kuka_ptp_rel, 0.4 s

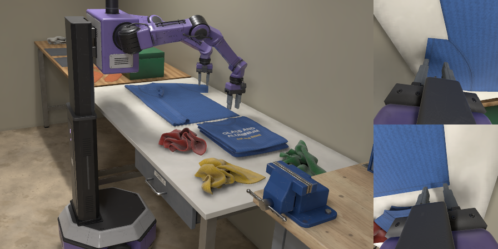R joints 105 11 22 62 -15 -60 -61, 608 -221 853, -3 0 -100, 100 7 -3, 37. L joints 89 13 46 38 -32 -76 -77, 657 228 842, -1 0 -100, -91 41 0, 36. Torso joints 795. Base. Camera -443 -1960 1546, 39 84 -37, 92 -40 5

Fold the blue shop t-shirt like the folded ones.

R: PTP_REL {A1 -3.02, A2 -0.96, A3 0.02, A4 -2.82, A5 -0.59, A6 1.61, A7 -1.12}
L: PTP_REL {A1 -2.26, A2 -1.52, A3 -0.01, A4 -3.61, A5 0.37, A6 -0.21, A7 -1.95}
